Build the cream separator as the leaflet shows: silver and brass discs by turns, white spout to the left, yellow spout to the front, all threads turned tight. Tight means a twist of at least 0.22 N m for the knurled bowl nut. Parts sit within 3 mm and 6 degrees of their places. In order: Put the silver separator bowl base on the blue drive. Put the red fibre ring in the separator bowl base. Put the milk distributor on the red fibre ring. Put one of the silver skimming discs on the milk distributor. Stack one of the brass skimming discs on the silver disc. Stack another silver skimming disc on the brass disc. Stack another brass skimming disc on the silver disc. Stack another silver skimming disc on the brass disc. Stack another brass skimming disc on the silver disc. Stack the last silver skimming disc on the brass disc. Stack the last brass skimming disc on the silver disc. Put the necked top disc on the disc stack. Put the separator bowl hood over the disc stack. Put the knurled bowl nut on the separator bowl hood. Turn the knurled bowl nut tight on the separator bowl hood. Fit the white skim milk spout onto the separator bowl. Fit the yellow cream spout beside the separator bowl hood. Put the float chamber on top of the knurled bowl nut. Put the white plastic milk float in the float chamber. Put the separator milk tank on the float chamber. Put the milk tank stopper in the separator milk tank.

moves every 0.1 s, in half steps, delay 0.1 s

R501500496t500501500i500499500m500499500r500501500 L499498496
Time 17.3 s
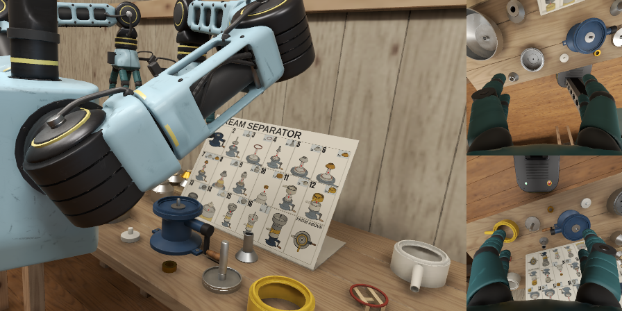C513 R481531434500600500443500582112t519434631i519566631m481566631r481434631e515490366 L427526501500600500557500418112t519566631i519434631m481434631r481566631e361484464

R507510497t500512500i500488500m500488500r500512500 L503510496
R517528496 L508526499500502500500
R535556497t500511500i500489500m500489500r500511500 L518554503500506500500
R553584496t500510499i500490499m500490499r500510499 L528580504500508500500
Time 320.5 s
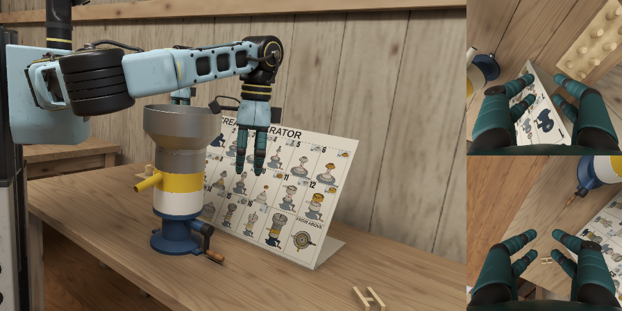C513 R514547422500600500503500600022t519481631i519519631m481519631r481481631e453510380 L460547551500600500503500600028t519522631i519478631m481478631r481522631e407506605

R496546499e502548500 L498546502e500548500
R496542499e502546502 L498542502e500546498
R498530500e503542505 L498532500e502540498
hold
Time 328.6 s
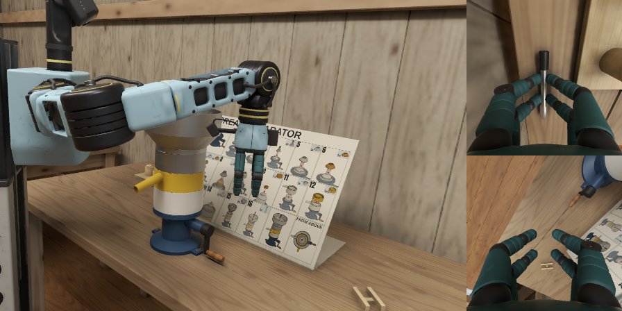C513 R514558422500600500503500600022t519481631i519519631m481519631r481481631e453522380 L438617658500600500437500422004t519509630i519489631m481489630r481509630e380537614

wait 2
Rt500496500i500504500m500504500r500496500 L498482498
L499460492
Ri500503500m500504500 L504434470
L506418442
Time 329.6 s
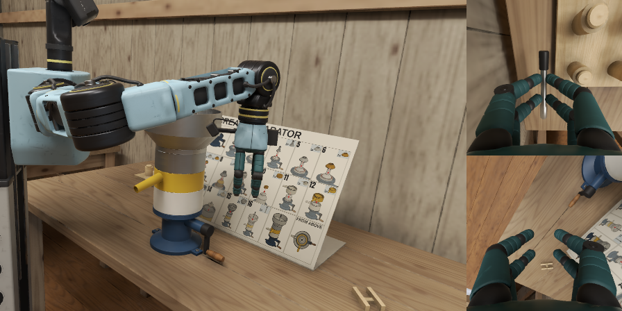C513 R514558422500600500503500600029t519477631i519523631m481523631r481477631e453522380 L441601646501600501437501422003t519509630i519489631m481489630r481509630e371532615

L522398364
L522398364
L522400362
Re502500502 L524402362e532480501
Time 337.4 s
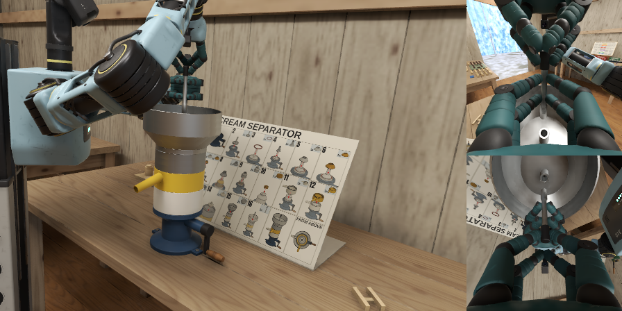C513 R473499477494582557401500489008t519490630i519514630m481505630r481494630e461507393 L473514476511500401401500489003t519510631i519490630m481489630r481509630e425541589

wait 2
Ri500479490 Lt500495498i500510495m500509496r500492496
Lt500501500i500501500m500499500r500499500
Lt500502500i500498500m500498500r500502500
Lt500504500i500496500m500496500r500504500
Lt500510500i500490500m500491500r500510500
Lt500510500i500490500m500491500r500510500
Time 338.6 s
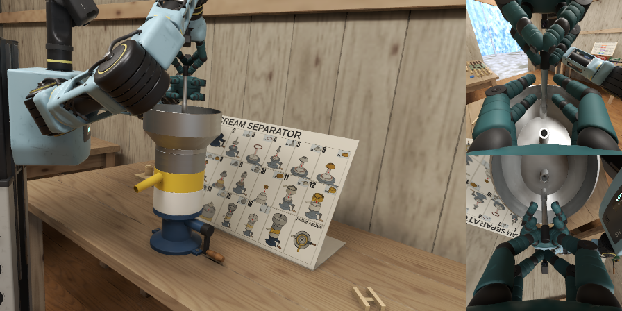C513 R473499477494582557401500489008t519490630i519514630m481505630r481494630e461507393 L473514476511500401401500489026t519521631i519479631m481479631r481521631e425541589

R494502501 L492496543
R492508503 L489494559
R492510503 L489492565
L492494557
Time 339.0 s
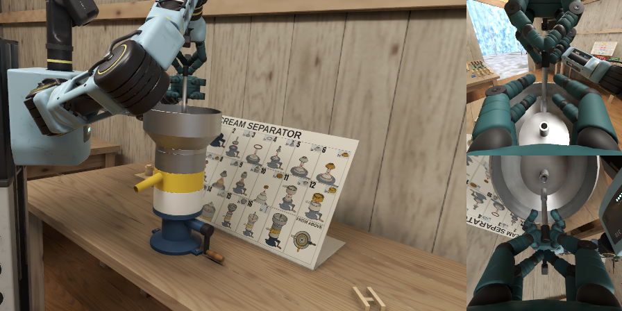C513 R473500477494582557401500489008t519490630i519514630m481505630r481494630e461507393 L472514482512500401401500488025t519521631i519479631m481479631r481521631e422542592

L492496541
L495498523
R496500499
hold
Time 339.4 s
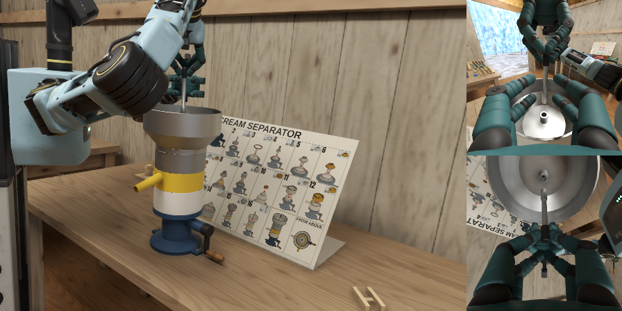C513 R472500477494582557401500489008t519490630i519514630m481505630r481494630e461508393 L471513489512500401401500488025t519521631i519479631m481479631r481521631e417544596

hold
hold
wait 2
R498512502
R500524502
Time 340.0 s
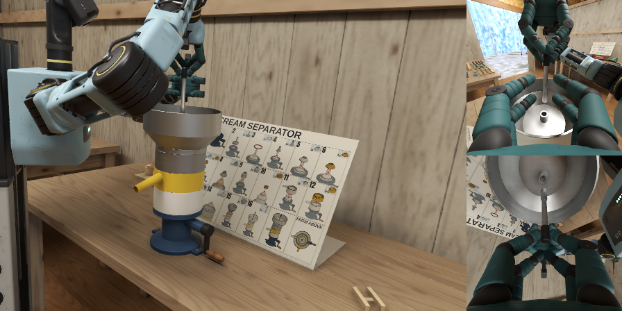C513 R472501477494582557401500489008t519490630i519514630m481505630r481494630e461508393 L471513490511500401401500489025t519521631i519479631m481479631r481521631e417544596

R500538502
R500542500
R498542500500500502500
R498536500
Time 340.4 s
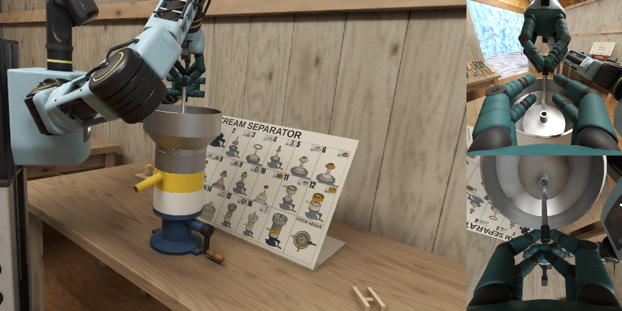C513 R472507477494582557401500489008t519490630i519514630m481505630r481494630e461511391 L471513490511500401401500489025t519521631i519479631m481479631r481521631e417544596

R498526500
R498516502
R498510502
R498508502
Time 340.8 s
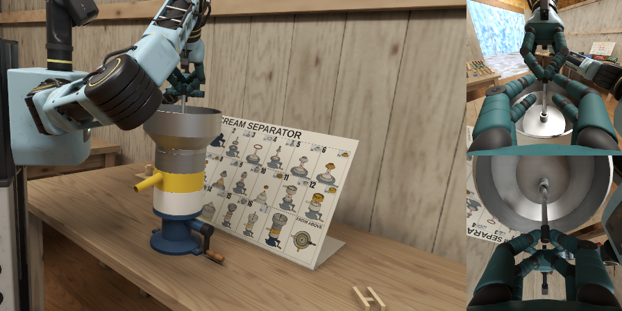C513 R472511477493582557401499489008t519490630i519514630m481505630r481494630e460513389 L471513490511500401401500489025t519521631i519479631m481479631r481521631e417544596

R498508500t500513494i500478489
R498506500
R498506500
R496506501
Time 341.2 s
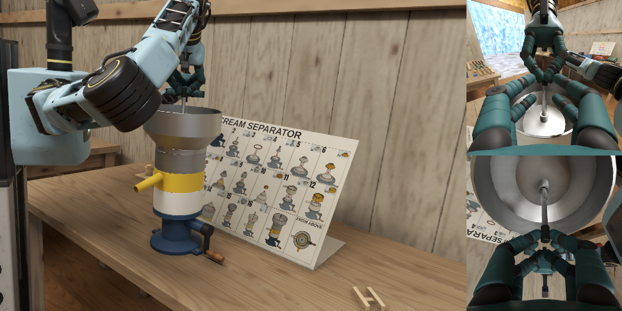C513 R473512477493582557401499489008t519490630i519514630m481505630r481494630e459514388 L471513490511500401401500489025t519521631i519479631m481479631r481521631e417544596

hold
hold
hold
hold
R498508500
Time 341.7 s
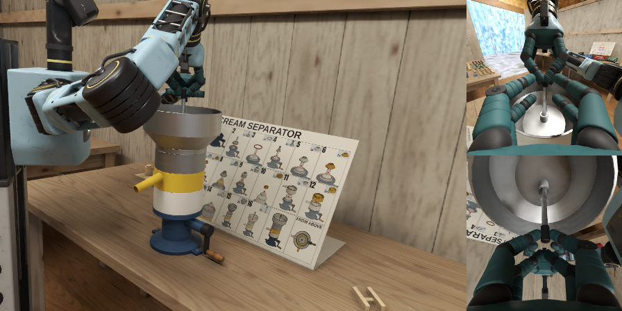C513 R472513477493582557401499489008t519490630i519514630m481505630r481494630e459514388 L471513490511500401401500489025t519521631i519479631m481479631r481521631e417544596

R498516500
R498522500
R498524500
R498518502
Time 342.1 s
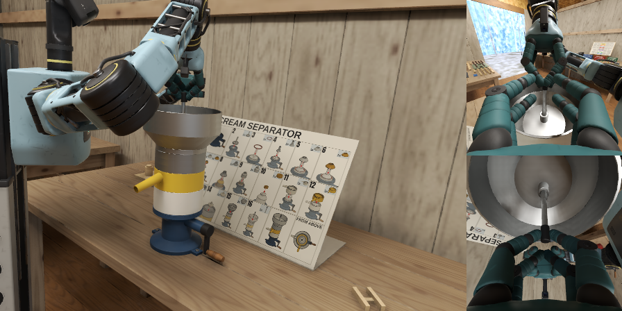C513 R473515477493582557401499489008t519490630i519514630m481505630r481494630e459515387 L471513490511500401401500489025t519521631i519479631m481479631r481521631e417544596

R496514501
hold
hold
R498500500
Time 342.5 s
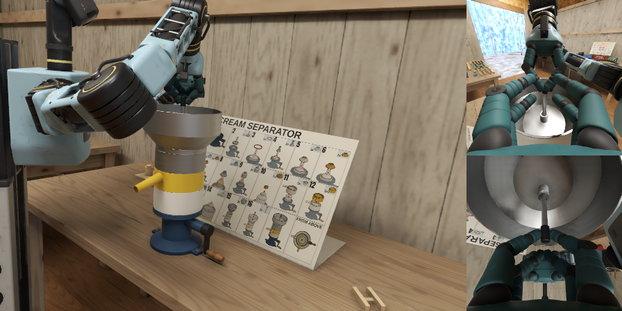C513 R472518477493582557401499489008t519490630i519514630m481505630r481494630e458516386 L471513490511500401401500489025t519521631i519479631m481479631r481521631e417544596

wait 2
Rt500506497i500488495m500490495r500510495
Rt500500499i500501500m500501500r500501500
Rt500498500i500502500m500502500r500498500
Rt500496500i500504500m500504500r500496500
Rt500489501i500510500m500514500r500487500
Rt500485500i500515500m500517500r500484500
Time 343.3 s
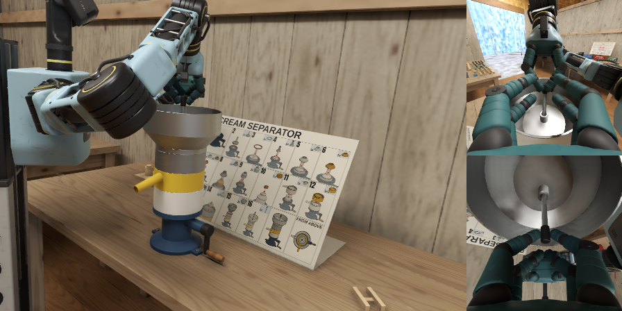C513 R472518477493582557401499489012t519488630i519516631m481507631r481493631e458516386 L471513490511500401401500489025t519521631i519479631m481479631r481521631e417544596

Rt500490500i500509500r500486500
Rt500496500i500502500r500491500
Rm500504500
hold
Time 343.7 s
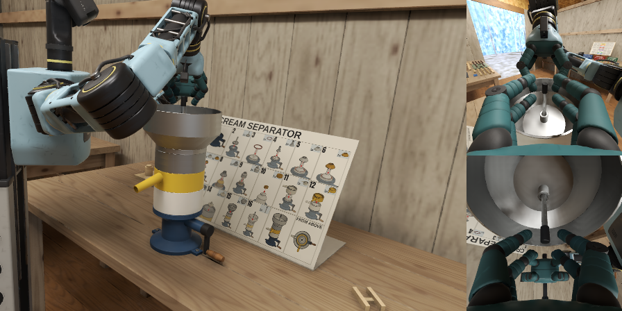C513 R473518477493582557401499489036t519474631i519527631m481523631r481477631e458516386 L471513490511500401401500489025t519521631i519479631m481479631r481521631e417544596

R498488502e500490502 L497492504504500499500
R498470502 L497478506512500498500
R497446492 L499480524529498498500e500432514
R494426471 L502496553549496497500e484410528
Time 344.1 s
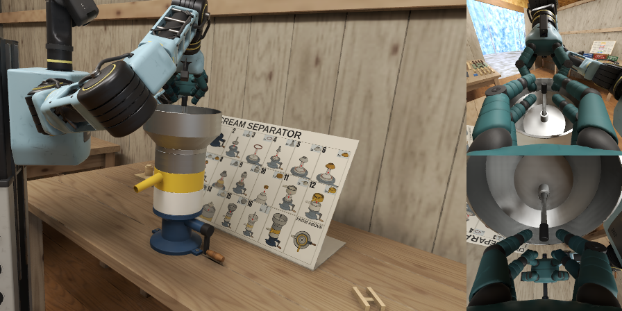C513 R473517477493582557401499489034t519475631i519525631m481525631r481475631e458515386 L471512490511502401401501489025t519521631i519479631m481479631r481521631e417542596

R495428439 L507518588567488500500
R493450398 L513534617577482501500
R493478366 L517542636578474505500
R494502348 L521540647576466507500
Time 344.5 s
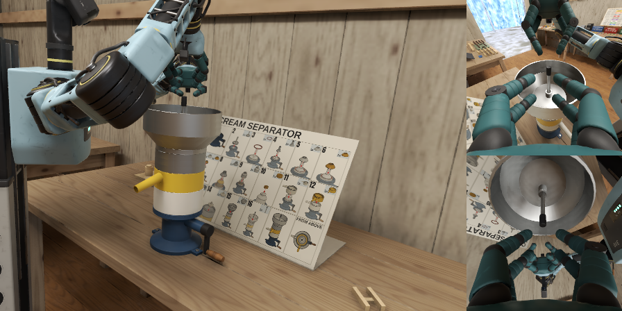C513 R472506469493582557401499489034t519475631i519525631m481525631r481475631e456513385 L472515501516532407401506485025t519521631i519479631m481479631r481521631e413528602

R494516348 L520534653571460510500
R492522357 L518526656567456512500
R493520382 L513518658561452511500
R493516410 L507510659557448510500e454456511
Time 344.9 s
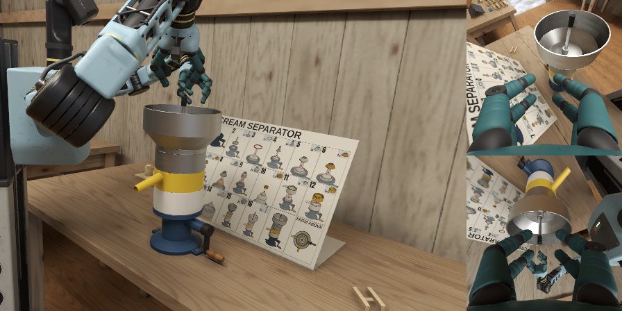C513 R472507445493581558401499489034t519475631i519525631m481525631r481475631e443519374 L476522526530566431406510469025t519521631i519479631m481479631r481521631e405518606

R494510441 L501502660553444510500e454458510
R497506467 L493496661549442511500
L485490659545440511500
L475488658543436508500
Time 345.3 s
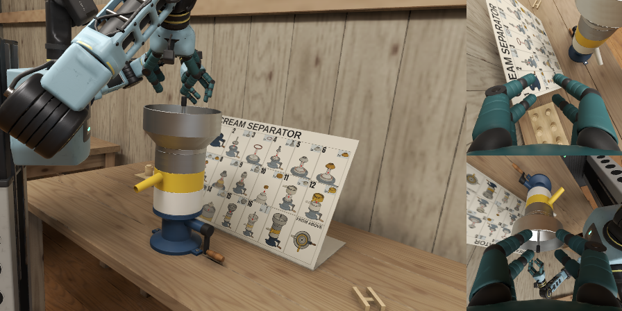C513 R471509433493582557401499489034t519475631i519525631m481525631r481475631e437522371 L477523552541584464417517446025t519521631i519479631m481479631r481521631e397511608

L466486649539436508500
L460490636535436507500
L460498609530444504500
L466506578524454503500
